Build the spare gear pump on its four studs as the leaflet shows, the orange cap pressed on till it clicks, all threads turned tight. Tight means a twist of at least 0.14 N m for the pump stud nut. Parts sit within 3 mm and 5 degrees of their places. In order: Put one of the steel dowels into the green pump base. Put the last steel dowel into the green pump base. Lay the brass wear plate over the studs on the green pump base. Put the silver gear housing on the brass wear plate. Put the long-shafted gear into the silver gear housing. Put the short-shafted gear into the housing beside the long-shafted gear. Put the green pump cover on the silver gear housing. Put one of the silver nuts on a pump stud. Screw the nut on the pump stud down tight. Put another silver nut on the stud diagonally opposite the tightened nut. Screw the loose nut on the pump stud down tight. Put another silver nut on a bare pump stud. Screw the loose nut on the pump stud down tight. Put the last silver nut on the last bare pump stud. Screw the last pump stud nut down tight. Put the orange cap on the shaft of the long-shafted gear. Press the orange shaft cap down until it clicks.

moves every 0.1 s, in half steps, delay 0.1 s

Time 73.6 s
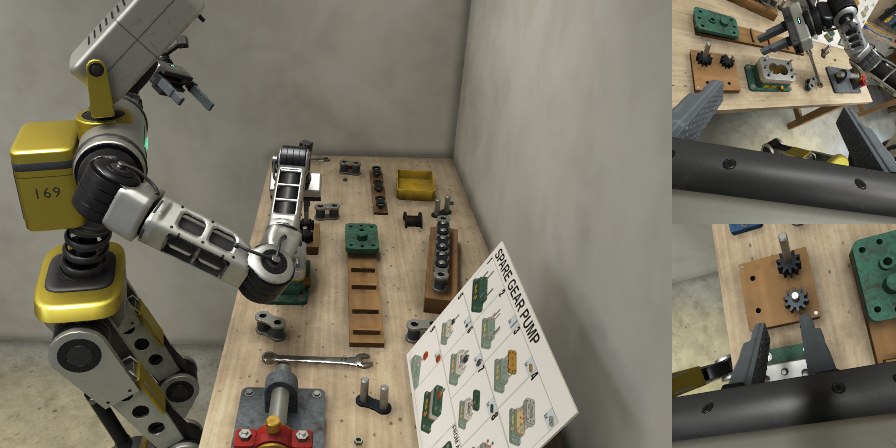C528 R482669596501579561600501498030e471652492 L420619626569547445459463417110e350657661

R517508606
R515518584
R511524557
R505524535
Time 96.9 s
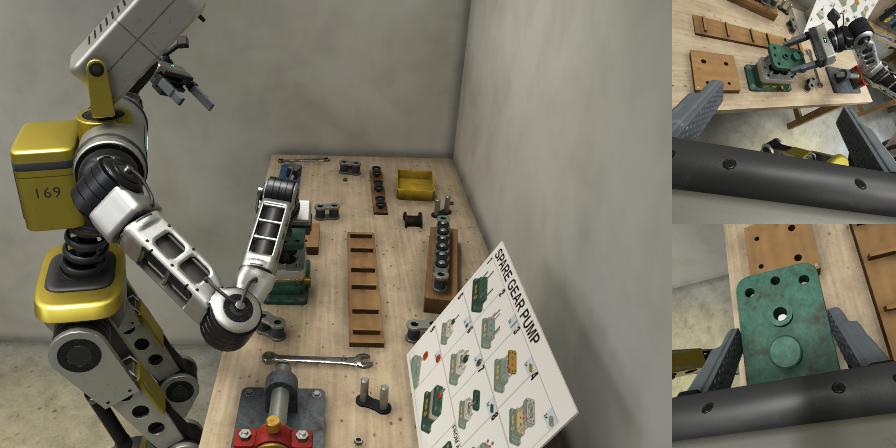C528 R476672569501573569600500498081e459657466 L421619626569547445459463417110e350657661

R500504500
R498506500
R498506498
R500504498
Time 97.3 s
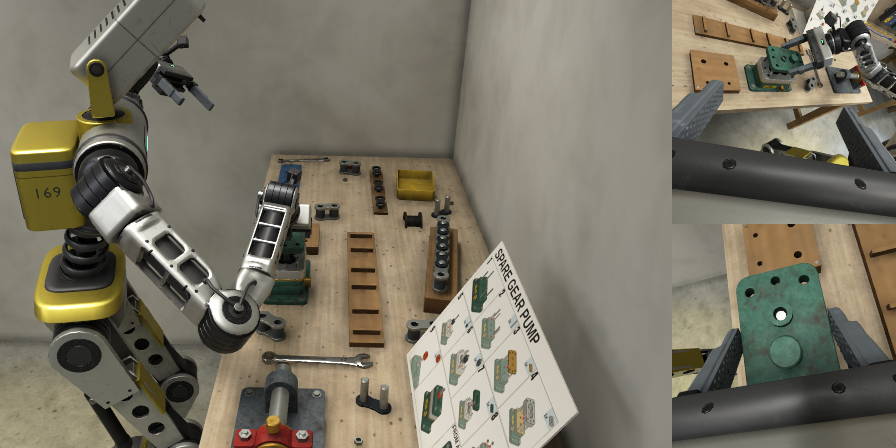C528 R476674569501572569600500498081e458658465 L421619626569547445459463417110e350657661

R500504500
R500504500
R498504498
R498504498
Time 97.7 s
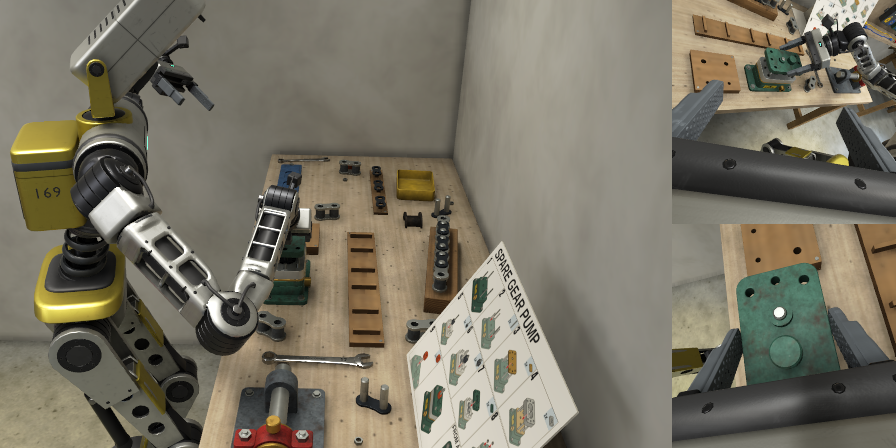C528 R476676569501572569600500498081e458658465 L421619626569547445459463417110e350657661

R498506500
R500506500
R500506500502500500500
R500504500
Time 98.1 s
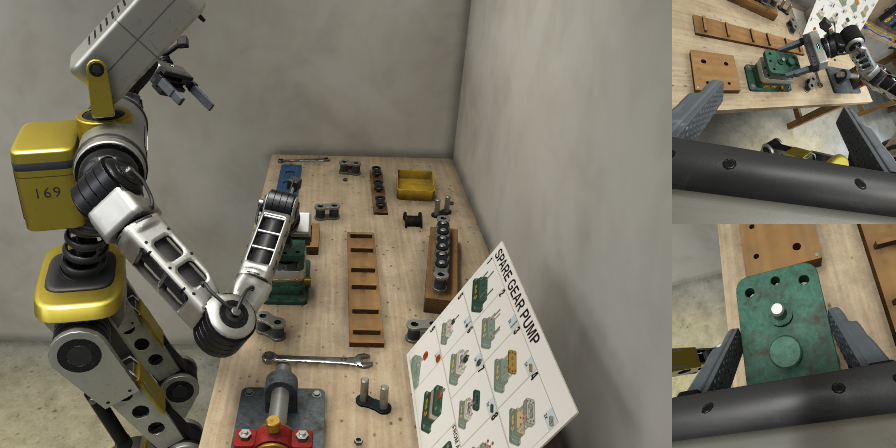C528 R476679569501572569600500498081e457659465 L421619626569547445459463417110e350657661

R498506500
R500506500
R500506500
R500506500
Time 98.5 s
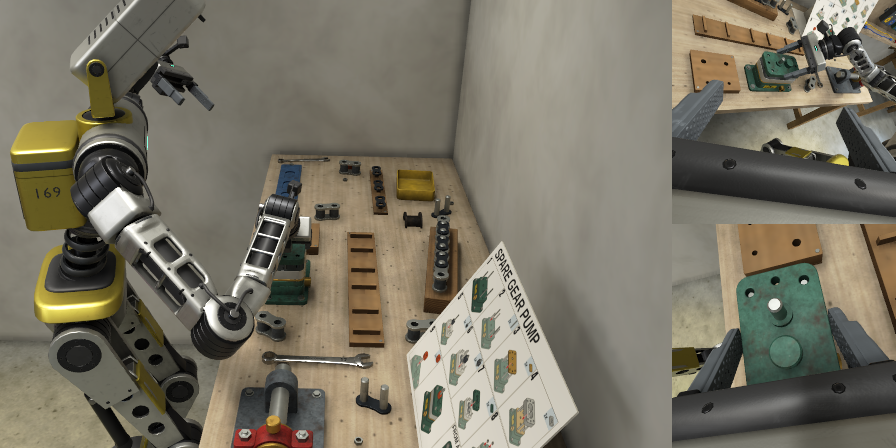C528 R476681569501572569600500498081e456660464 L420619626569547445459463417110e350657661

R500508500
R498504500
R500508500
R500504500
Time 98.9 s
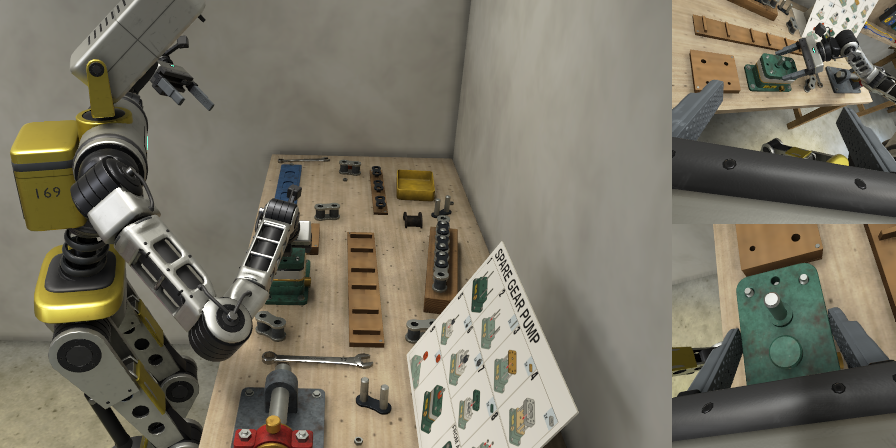C528 R476684569501572569600500498081e455661464 L421619626569547445459463417110e350657661

R500504500
hold
hold
R500502502500500500513
R500500502
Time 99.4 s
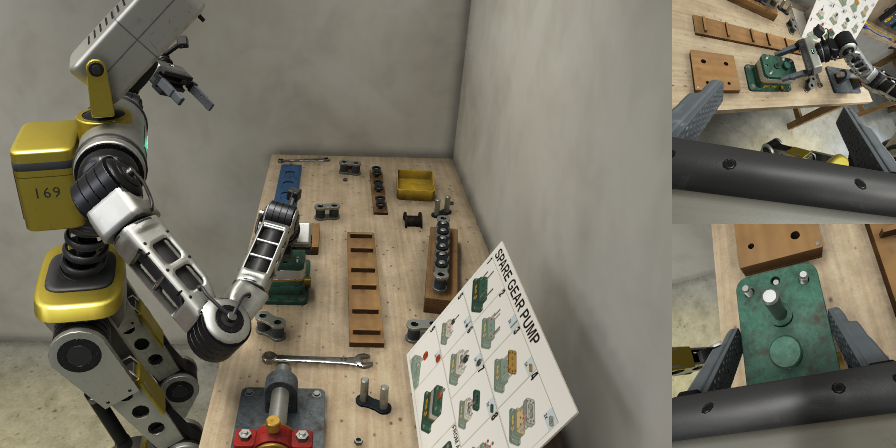C528 R476684569501572569600500498081e455661464 L420619626569547445459463417110e350657661

hold
hold
hold
hold
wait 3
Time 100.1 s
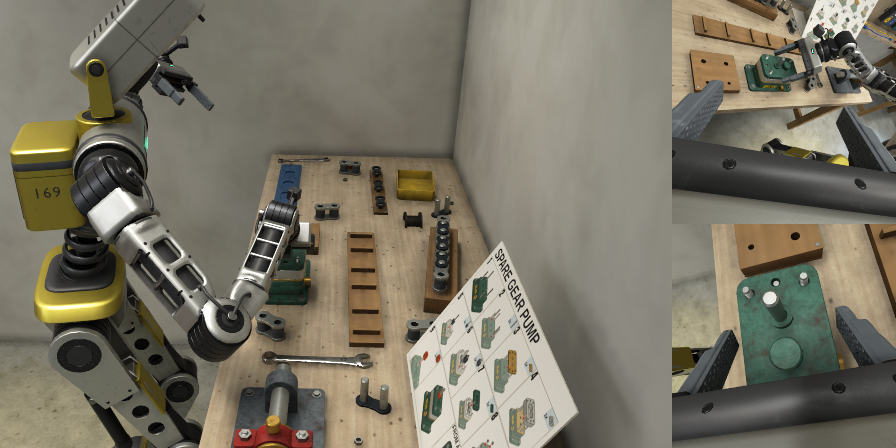C528 R476684569501572569600500498094e455661464 L420619626569547445459463417110e350657661

R498502500
hold
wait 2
R501488494
R501476490
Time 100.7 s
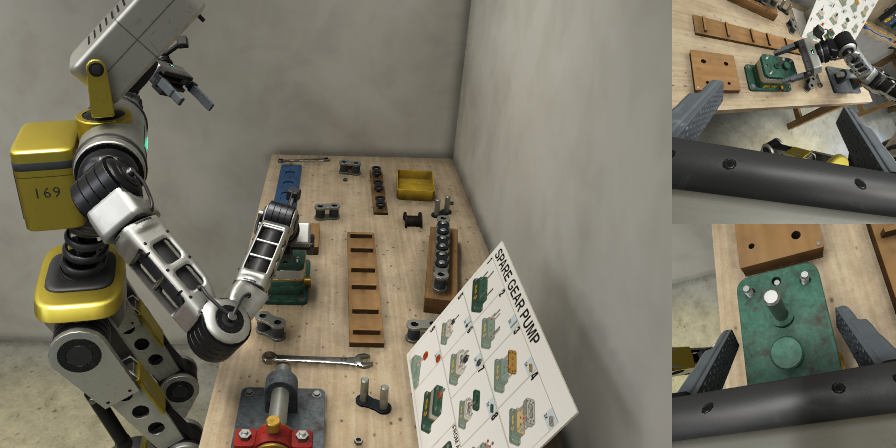C528 R476685569501572569600500498094e454661464 L420619626569547445459463417110e350657661

R501464486
R502460480500504502500
R505466462495512510500
R513476441490520517460
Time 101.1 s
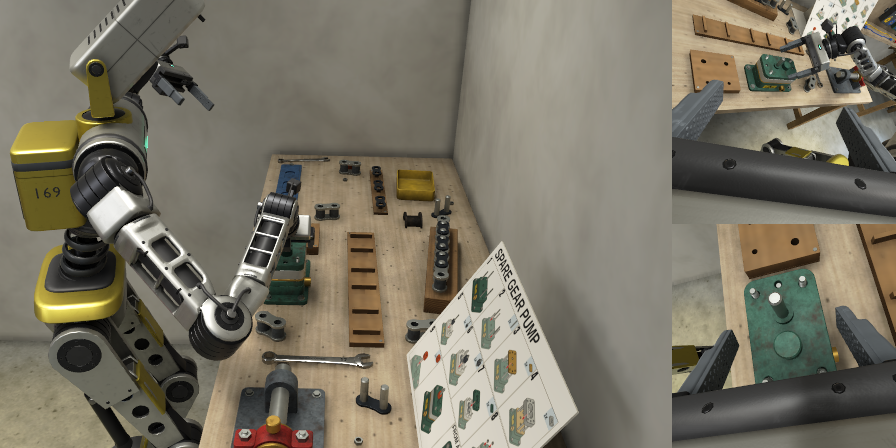C528 R476678566502572569600500497094e455658462 L420619627569547445459463417110e350657661

R524488412484534525460
R532496390477548532460
R535504379473558536467
R537508377471566536500
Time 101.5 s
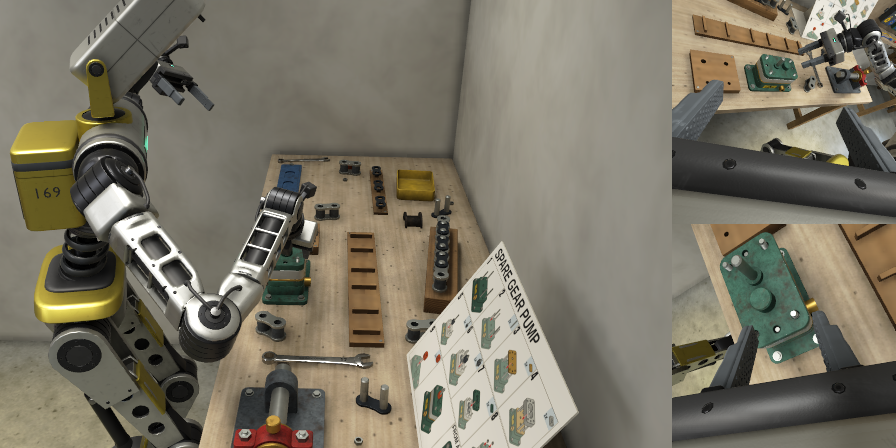C528 R481674548504580559594516471052e453650451 L420619626569547445459463417110e350657661

R537512379473572532500
R534512383473574528500
R532514386474576526500
R534514389474578520500
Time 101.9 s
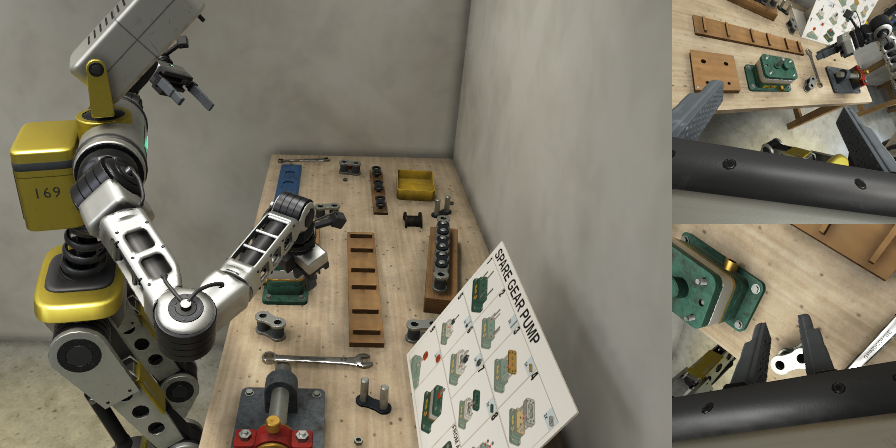C528 R489677522509592538561525425028e446641441 L420619626569547445459463417110e350657661

R534516391475580514500
R534516391475580510500
R534518389475582506500
R534520387476582502500
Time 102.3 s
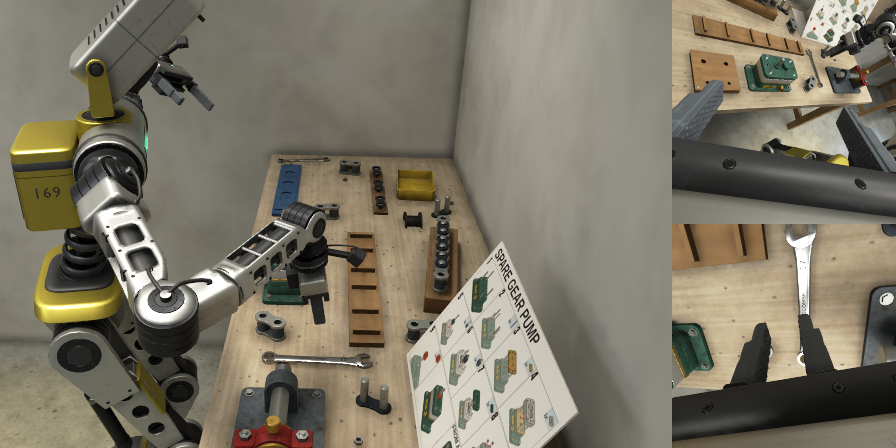C528 R496680497513598514504513401028e442635436 L420619626569547445459463417110e350657661

R534520383478582496500
R535522381479580490500
R537526381479574486500
R534530387481568484500
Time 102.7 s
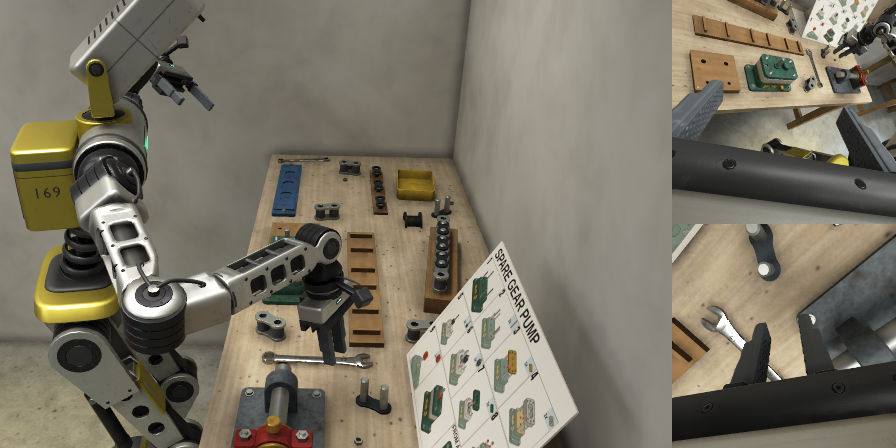C528 R503684472516598488445499416028e439632433 L420619626569547445459463417110e350657661

R528530406485554485500
R522528428489538487500
R516526453493524491500
R510524473497514494500
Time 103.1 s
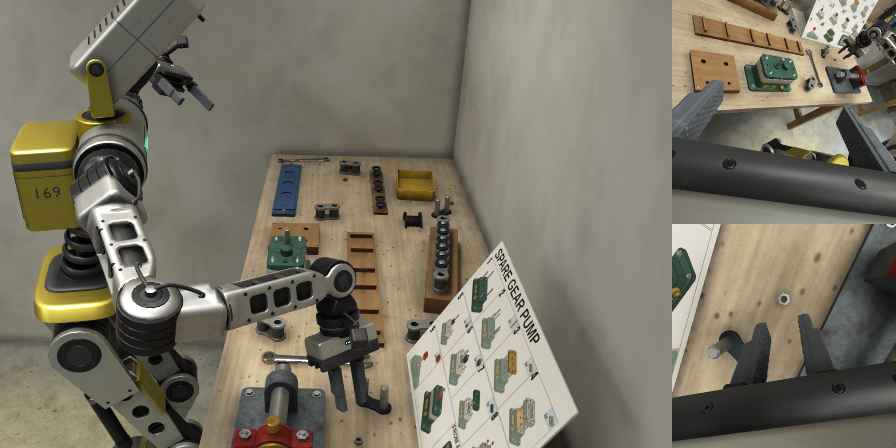C528 R510690451517594470416498446028e437632432 L420619626569547445459463417110e350657661

R505514488498506496500
hold
R500500500500500500500
hold
